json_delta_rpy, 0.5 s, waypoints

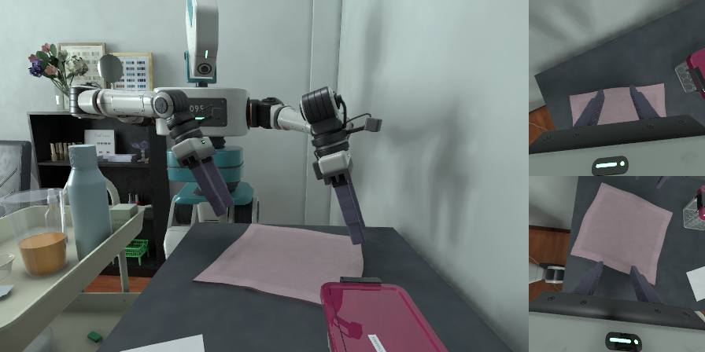R 503 156 857, 8 45 -89, 100 -7 5, 64. L 586 442 839, 9 33 -94, 96 -27 0, 60. Camera 1139 282 1072, -97 -5 -22, -5 100 1

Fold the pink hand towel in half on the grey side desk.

{"right": {"position": {"x": 8.6, "y": 20.4, "z": -26.2}, "rotation": {"roll": 3.1, "pitch": 2.5, "yaw": -11.6}, "grip": 0.47}, "left": {"position": {"x": 0.0, "y": 0.0, "z": 0.3}, "rotation": {"roll": -0.1, "pitch": 0.1, "yaw": 0.0}}}
